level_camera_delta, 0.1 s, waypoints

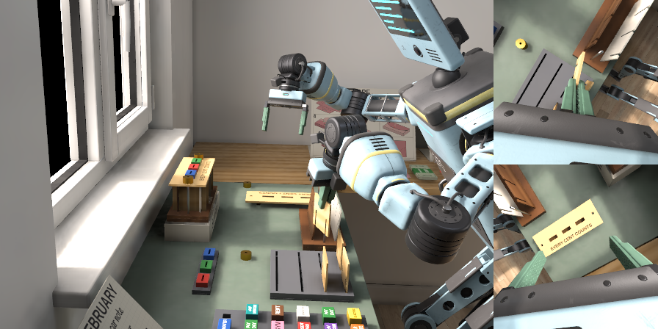R 122 411 1831, -13 93 -34, -93 0 37, 110. L 194 474 1327, -12 92 37, 96 1 29, 3. Base. Camera 634, 1 28 96, 100 -2 0

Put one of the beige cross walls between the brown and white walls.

R500500501500501500500 L506473537501473499497 B500499500
